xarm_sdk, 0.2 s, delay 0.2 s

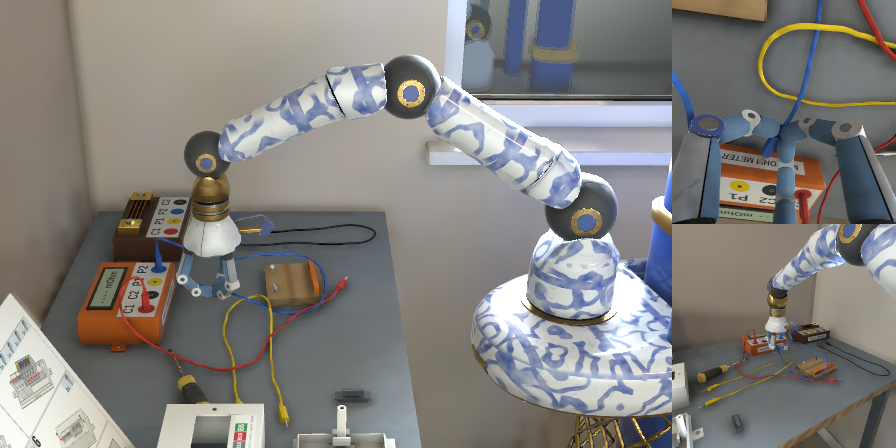R 628 -148 46, 0 0 -100, 49 87 0, 3, tips 0 -14 132, 3 3 131, -8 7 131. Base. Camera 757 1198 833, -22 -87 -44, -97 24 1
arm.set_servo_cartesian([628.4, -147.8, 46.2, -179.9, 0.3, 150.5])
arm.set_gripper_position(19)
arm.move_thumb(0.0, -13.7, 132.1)
arm.move_index(3.5, 3.2, 131.1)
arm.move_middle(-7.8, 6.8, 130.7)
base.move(0.0, 0.0, 0.0)

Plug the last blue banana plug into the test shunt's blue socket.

arm.set_servo_cartesian([638.9, -77.4, 121.7, -180.9, 1.0, 128.8])
arm.set_gripper_position(0)
arm.move_thumb(0.0, -1.1, 124.6)
arm.move_index(-9.6, -5.3, 119.1)
arm.move_middle(4.9, -2.6, 120.6)
base.move(-0.1, 0.1, 0.0)
